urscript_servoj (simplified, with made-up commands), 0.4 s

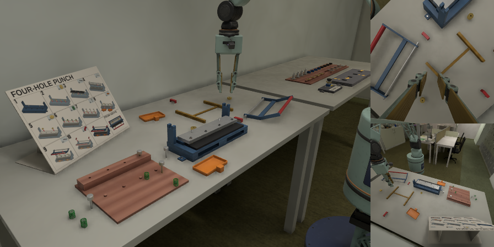R joints 84 34 110 2 37 -124, 114 -703 106, 2 1 -100, 63 -78 0, 39. Torso joints 37. Base. Camera 1211 103 486, -66 -65 -39, -70 71 0
servoj([1.4611, 0.5922, 1.9237, 0.0340, 0.6381, -2.1700])
rq_move(199)
set_torso([0.037])
set_base([0.000, 0.000, 0.0000])

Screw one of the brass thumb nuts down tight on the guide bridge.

servoj([1.5883, 0.6704, 1.8367, 0.0041, 0.6322, -2.4391])
set_base([0.000, 0.000, 0.0001])
